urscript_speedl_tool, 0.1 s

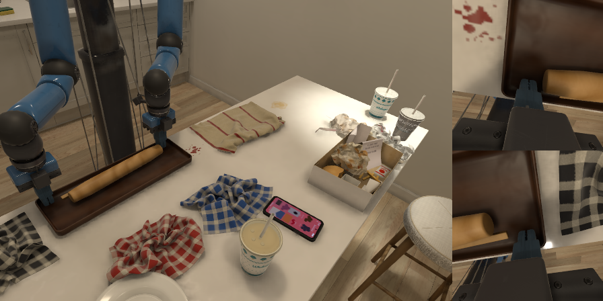R -414 616 514, 0 100 0, -69 0 -73, 2. L -165 616 780, 0 100 0, -68 0 -73, 1. Base. Camera 1560, 6 63 78, 100 -9 0

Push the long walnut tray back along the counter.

speedl(in_tool([0.014, -0.007, -0.099, 0.00, 0.00, 0.00]), a=5) # right
rq_move(163) # right
speedl(in_tool([0.019, -0.001, -0.093, 0.00, 0.00, 0.00]), a=5) # left
rq_move(240) # left
set_base([0.000, 0.000, 0.00])
